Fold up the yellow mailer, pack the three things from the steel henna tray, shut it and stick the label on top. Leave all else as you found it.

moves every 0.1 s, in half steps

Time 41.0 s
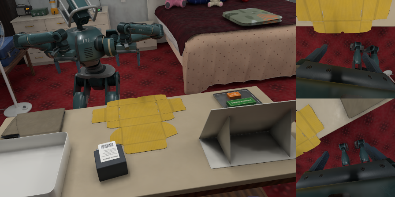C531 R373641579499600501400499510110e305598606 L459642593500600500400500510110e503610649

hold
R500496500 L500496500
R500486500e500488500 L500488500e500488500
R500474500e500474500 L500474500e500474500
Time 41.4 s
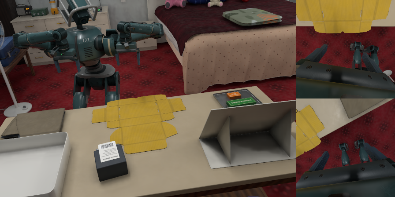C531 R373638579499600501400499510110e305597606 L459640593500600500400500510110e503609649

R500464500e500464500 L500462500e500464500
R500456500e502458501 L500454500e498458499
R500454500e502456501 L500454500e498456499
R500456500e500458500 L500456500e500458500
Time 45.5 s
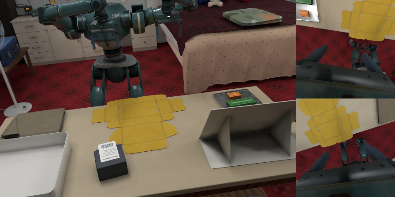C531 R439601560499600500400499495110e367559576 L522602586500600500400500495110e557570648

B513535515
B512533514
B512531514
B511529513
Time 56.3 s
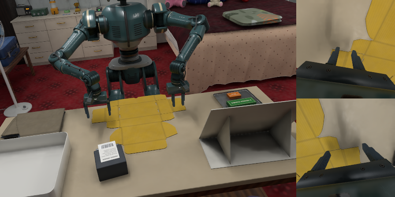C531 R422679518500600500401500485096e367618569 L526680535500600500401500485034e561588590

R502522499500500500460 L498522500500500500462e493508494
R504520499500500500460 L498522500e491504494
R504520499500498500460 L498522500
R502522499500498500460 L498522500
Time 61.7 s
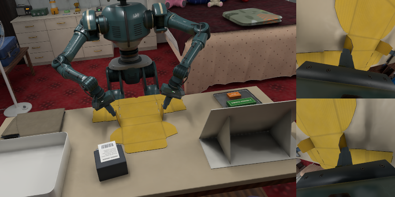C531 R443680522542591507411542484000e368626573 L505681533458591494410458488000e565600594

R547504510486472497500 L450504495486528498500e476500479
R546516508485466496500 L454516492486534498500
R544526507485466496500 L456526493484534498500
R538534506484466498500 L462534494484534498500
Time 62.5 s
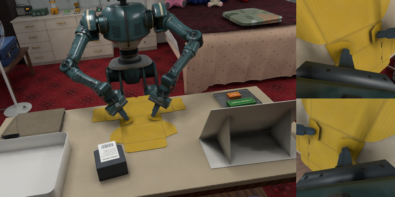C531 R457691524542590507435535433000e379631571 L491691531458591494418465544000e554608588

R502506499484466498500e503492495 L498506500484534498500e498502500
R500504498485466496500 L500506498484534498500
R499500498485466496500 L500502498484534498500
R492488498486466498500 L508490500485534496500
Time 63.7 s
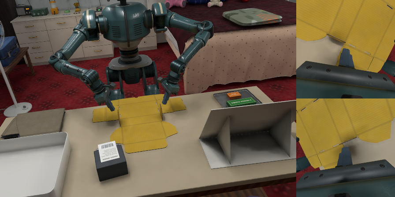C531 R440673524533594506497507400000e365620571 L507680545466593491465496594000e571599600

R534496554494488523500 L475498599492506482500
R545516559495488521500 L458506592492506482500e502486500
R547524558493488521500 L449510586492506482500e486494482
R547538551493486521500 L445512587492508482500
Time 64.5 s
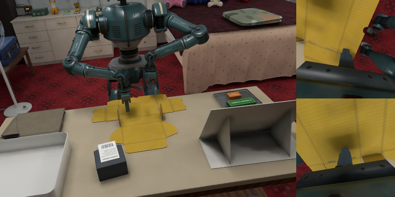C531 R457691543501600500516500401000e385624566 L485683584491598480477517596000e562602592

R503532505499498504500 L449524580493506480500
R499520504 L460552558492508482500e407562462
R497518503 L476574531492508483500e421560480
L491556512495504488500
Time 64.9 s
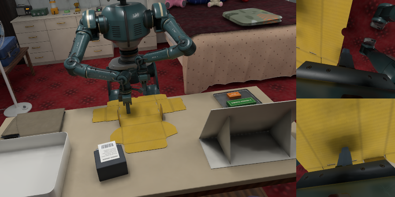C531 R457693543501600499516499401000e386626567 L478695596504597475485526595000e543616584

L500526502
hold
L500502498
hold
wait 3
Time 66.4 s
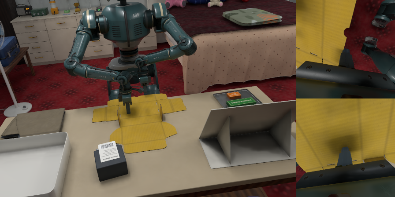C531 R457693543501600499515499401000e386626567 L480695592504597476486525596000e544615584

L499476481
L500462477
L499458471
L499458465
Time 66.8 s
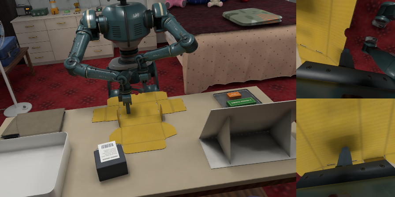C531 R457693543501600498515498401000e386626567 L480688590505597476486525596000e546610584

L500464459
L502468453e509464496
L504474443e513462497
L506480436498500501500
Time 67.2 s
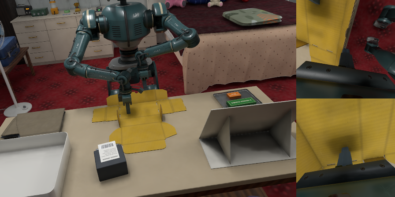C531 R457693543501600498515498401000e386626567 L481681582504597475486525596000e548603583

L509494434
L508506436
L509520442
L510530447
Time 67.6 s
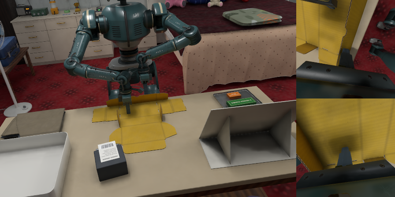C531 R457693543501600498515498401000e386626567 L482681569504597475486526596000e550600583

L509542457
L508546467
L505544479
L506548483
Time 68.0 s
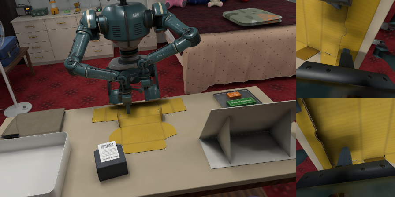C531 R457693543501600498515498401000e386626567 L483687563503596474486526595000e549603584

R498518508 L505544487
hold
hold
L504532493
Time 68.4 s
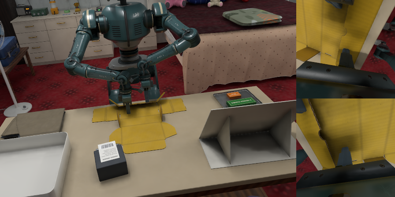C531 R457693543501600498515498401000e386626567 L483688562504596473486527595000e549604584

L504512501e497496497
L500482516e504484499
L497464534e506484501
L493462550e506482500
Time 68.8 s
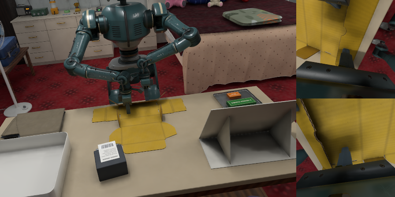C531 R457693543501600499515499401000e386626567 L483685565504596474485526595000e550602583

L491476558
L491492558
L494500538
L497500514
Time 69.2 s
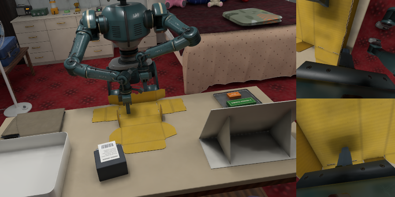C531 R457693543501600499515498401000e386626567 L482681576504597474485526595000e549602583

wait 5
L500502498
hold
hold
L526508529510500501540
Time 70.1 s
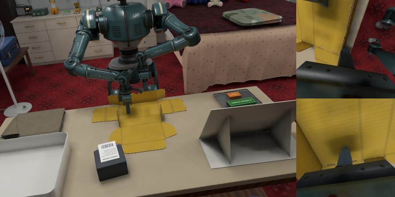C531 R457693543501600499515498401000e386626567 L481681576504597474485526595000e549602583

L553516557520502503540
L572516556522502504540
L582516542522502504540
L586514528524500504540e574474564
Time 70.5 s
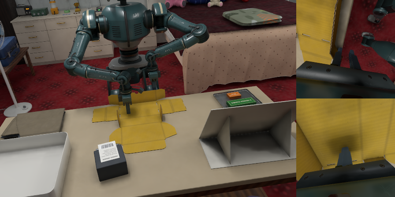C531 R457693543501600499515499401000e386626567 L496684587501599489486511598027e565600594

L582512519522500504500e561472561
L554508491514500502500
L525506467
L506506452
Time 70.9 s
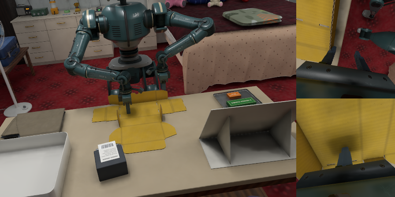C531 R457693543501600498515498401000e386626567 L507685586499600499487501599058e573595602

L496508451
L483508452
L470506455
L457508450
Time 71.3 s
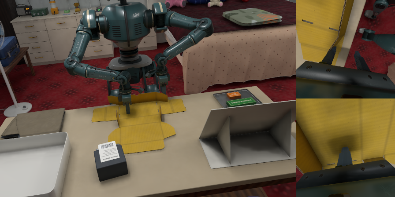C531 R456693543500600498515498401000e386626567 L507685578502600501485500599057e569595597

L446508453499504504497
L440508468
L433508487498510508491
L430508490e464508470
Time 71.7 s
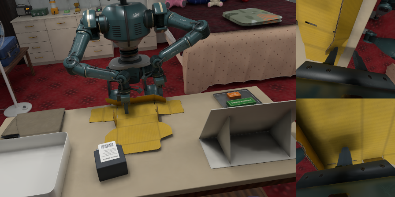C531 R454692542497600497514498401000e385625566 L502685573506600500481501598043e563596591

L435508489499512512488
L441506487
L457506491499508510487
L461504492
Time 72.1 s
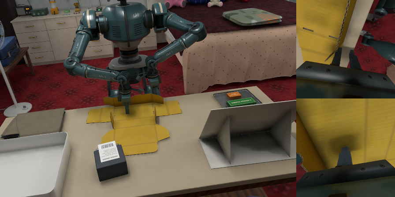C531 R455693543499600498515498401000e386626566 L493686573502600500484500599018e558597588

L473502493499506506482
L481500493
L490502499
hold
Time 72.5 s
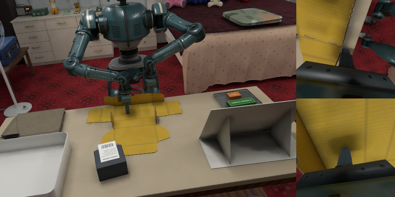C531 R456693543500600499515499401000e386626566 L490686573500600500487500599000e556598587

hold
hold
hold
R499476510502500499500
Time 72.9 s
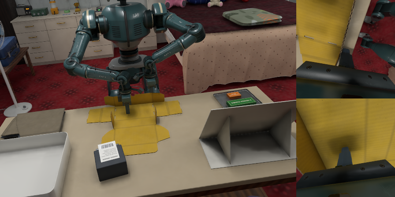C531 R456693544500600499515499401000e386626566 L490686573500600500487500599000e556598587

R497434514500502498536
R493404504496504499500
R489406512496504501500e479458486
R485428535e475468494
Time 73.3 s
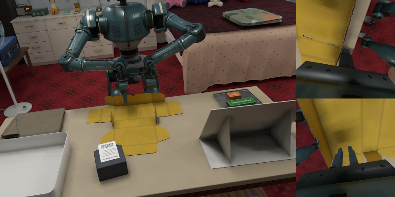C531 R454674547500600496513496401023e381619564 L490686573500600500487500599000e556598587

R480454563498504500500 L501502502
R477482581496504499500 L504502517498500500500
R479510583496504499500 L510502534494502499540
R486548554498504500500 L517502539492504498540
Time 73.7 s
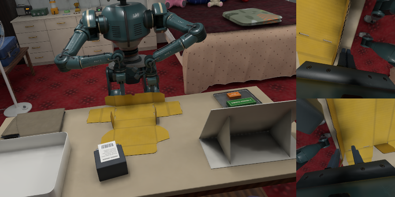C531 R450672563501600494510494401036e375620566 L492686578500600497488503599007e558598588

R495576521498502500478 L524502537492502498540
R499562506496502499500 L530506526492502498540
R501532502492500500467 L537506518492504500537
R501512502492500500500 L542506513494504500500
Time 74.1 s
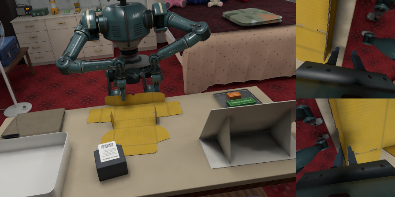C531 R450683565501599489509489401010e374625570 L499687583501600491490509599043e564598593

L541506510494502499500
R498500500498500500500 L525506506
L508502502
hold
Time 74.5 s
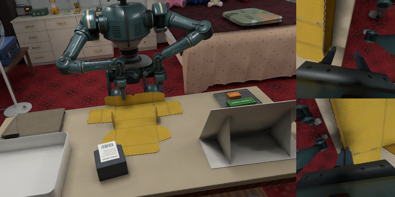C531 R449683565501599488509488401003e374626570 L503687584501599489491512599058e569598598

hold
L503500486498500500500e497490495
L506498475
L499496465
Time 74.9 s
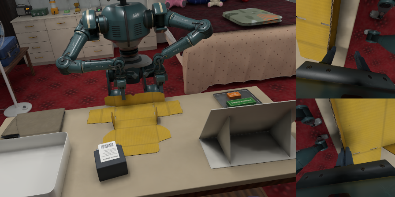C531 R449683565501599488509488401002e374625570 L504687581501599488491512599058e568597597

L491494456
L478494455
L472494458
L466494462
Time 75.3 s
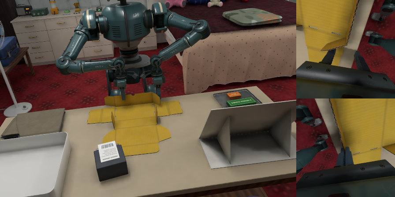C531 R449683565501599488509488401002e374625570 L499686571502599488491512599058e564596592

L463496466500500502497
L463500484
L465500499500500500486
L470500505
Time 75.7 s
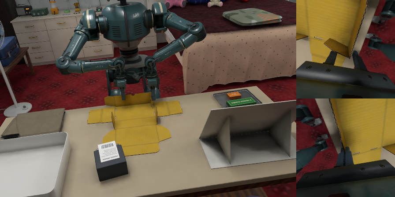C531 R449683565501599488509488401002e374626570 L491685568501599488491512599044e557597587

L472500503500500500485
L477500500
L481502503500500500483
L485502502
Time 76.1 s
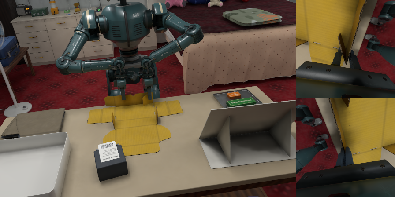C531 R449683565501599488509488401002e374625570 L486686569501599488491512599018e553598585

L489502501498500500478
L495500503
L497500503
hold
L500500502
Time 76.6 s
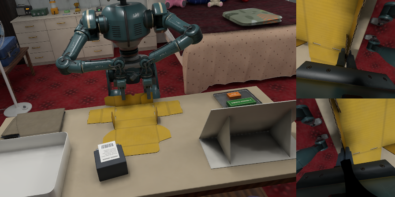C531 R449683565501599488509488401002e374625570 L486686569502599487490513599006e552599584

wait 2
R502496500500500500528
R500484502
R494450509
R481424518500500500540
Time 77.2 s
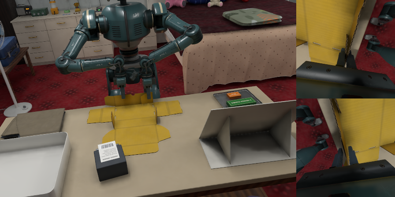C531 R449678566501599488509488401023e373624569 L486686569502599487490513599006e552599584

R460440541500500500535
R439472561
R434504566
R438530558
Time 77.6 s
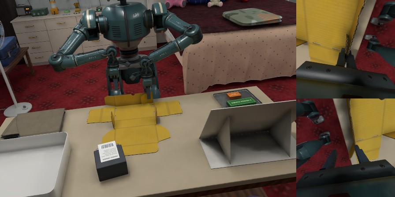C531 R438670577502599487509487401058e363621573 L486686570502599487490513599006e552599584

R454560534e454510536
R466580504 Le500492498
R453568475
R434542460502498500500
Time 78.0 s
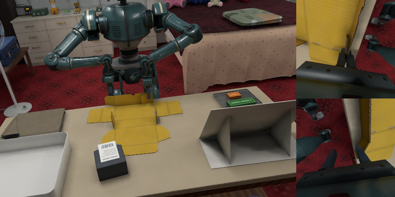C531 R428685579501599487509487401058e352622581 L486686569502599487490513599006e552598584

R454516455
R485502455
R506502452 L500502500
R516502455
